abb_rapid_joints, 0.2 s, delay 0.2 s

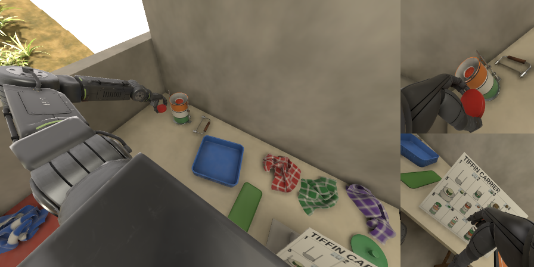R joints 27 118 -133 133 -88 -46 150, 60 -400 988, 0 0 -100, 100 0 0, 81, tips 13 -10 103, 18 89 104, 3 90 105, -11 90 102, -24 88 86. L joints -8 93 -25 92 77 -20 20, 438 544 1004, 0 1 -100, -99 -12 0, 56, tips 13 -6 104, 20 -74 105, 5 -74 105, -8 -36 47, -18 -35 43. Torso joints 883. Base. Head 35 55. Camera 111 41 1543, 47 33 -82, 57 -82 0
T_ROB_R: MoveAbsJ [27.3,117.7,-133.0,133.3,-87.9,-46.0,149.9], vmax, fine, tool0;
T_ROB_R: g_MoveTo 80.6;
T_ROB_R: Set_thumb [12.5,-10.4,103.3];
T_ROB_R: Set_index [17.7,89.0,104.3];
T_ROB_R: Set_middle [3.3,89.6,105.3];
T_ROB_R: Set_ring [-10.5,89.9,102.2];
T_ROB_R: Set_little [-23.7,87.9,85.8];
T_ROB_L: MoveAbsJ [-8.3,92.7,-25.4,91.9,77.1,-20.4,19.9], vmax, fine, tool0;
T_ROB_L: g_MoveTo 55.6;
T_ROB_L: Set_thumb [13.1,-6.2,104.1];
T_ROB_L: Set_index [19.9,-74.4,105.1];
T_ROB_L: Set_middle [5.2,-74.4,105.4];
T_ROB_L: Set_ring [-8.5,-35.7,46.9];
T_ROB_L: Set_little [-18.1,-34.7,42.8];
Set_torso [883.3];
Set_base [0.0,0.0,0.0];
Set_head [35.0,55.0];

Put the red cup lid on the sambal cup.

T_ROB_R: MoveAbsJ [27.3,117.7,-132.9,133.3,-87.8,-45.9,149.9], vmax, fine, tool0;
T_ROB_L: MoveAbsJ [15.7,69.0,-20.1,76.3,76.9,-45.5,-9.7], vmax, fine, tool0;
T_ROB_L: g_MoveTo 40.8;
T_ROB_L: Set_thumb [13.0,-16.4,104.2];
T_ROB_L: Set_index [19.2,-68.8,105.1];
T_ROB_L: Set_middle [5.2,-69.8,105.1];
T_ROB_L: Set_ring [-8.6,-35.9,46.6];
T_ROB_L: Set_little [-17.7,-34.7,42.8];
Set_base [0.1,0.0,0.0];
